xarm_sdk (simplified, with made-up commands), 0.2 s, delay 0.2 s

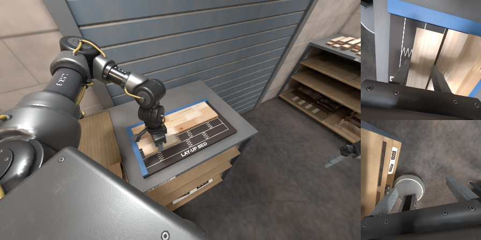R 506 -330 231, 0 0 -100, 0 -100 0, 110. L 379 298 78, 0 0 -100, 55 83 0, 47. Base. Head 29 49. Camera 119 38 649, 58 32 -75, 48 -88 0
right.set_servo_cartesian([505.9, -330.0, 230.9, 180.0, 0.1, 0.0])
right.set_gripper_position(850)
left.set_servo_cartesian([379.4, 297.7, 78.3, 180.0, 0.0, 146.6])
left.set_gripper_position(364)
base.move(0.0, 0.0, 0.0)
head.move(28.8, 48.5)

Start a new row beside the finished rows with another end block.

right.set_servo_cartesian([506.0, -330.0, 231.2, 180.0, 0.0, 0.0])
left.set_servo_cartesian([377.1, 300.2, 58.9, 180.0, 0.0, 146.5])
left.set_gripper_position(255)
